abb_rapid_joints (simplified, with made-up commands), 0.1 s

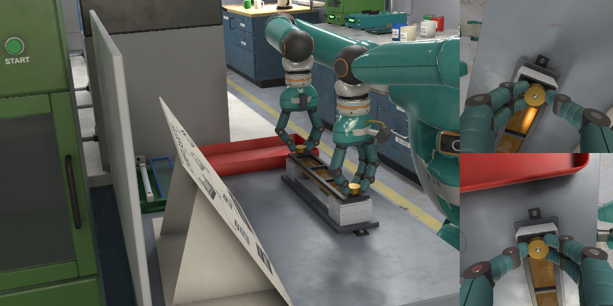R joints 130 105 -84 141 111 -88 -92, 339 -277 909, 0 0 -100, -91 42 0, 18, tips 0 -18 145, 12 17 146, -12 19 146. L joints 137 43 -86 105 -70 83 89, 428 -19 908, 0 0 -100, 100 1 0, 18, tips 0 18 145, 12 -17 146, -12 -17 146. Torso joints 349. Base. Camera 1182 711 1334, -52 -79 -32, -83 56 -6
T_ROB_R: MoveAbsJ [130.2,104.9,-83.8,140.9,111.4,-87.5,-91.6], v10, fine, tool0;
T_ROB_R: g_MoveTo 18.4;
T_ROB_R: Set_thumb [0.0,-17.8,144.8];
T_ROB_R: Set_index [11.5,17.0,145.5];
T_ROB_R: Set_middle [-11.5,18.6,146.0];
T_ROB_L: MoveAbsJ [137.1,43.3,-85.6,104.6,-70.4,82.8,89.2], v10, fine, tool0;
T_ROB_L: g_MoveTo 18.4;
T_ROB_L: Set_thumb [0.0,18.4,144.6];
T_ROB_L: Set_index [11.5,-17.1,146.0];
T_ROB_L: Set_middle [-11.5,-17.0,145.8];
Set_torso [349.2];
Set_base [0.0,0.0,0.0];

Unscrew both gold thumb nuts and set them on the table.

T_ROB_R: MoveAbsJ [128.7,104.8,-82.0,141.0,111.3,-87.3,-121.7], v80, fine, tool0;
T_ROB_R: g_MoveTo 3.9;
T_ROB_R: Set_thumb [0.0,-2.6,138.8];
T_ROB_R: Set_index [11.5,7.9,142.4];
T_ROB_R: Set_middle [-11.5,7.6,142.6];
T_ROB_L: MoveAbsJ [140.0,43.6,-89.3,104.7,-68.2,80.0,117.9], v150, fine, tool0;
T_ROB_L: g_MoveTo 3.3;
T_ROB_L: Set_thumb [0.0,8.7,140.9];
T_ROB_L: Set_index [11.5,-10.9,143.9];
T_ROB_L: Set_middle [-11.5,-11.3,143.9];
Set_base [-0.2,-0.1,0.0];
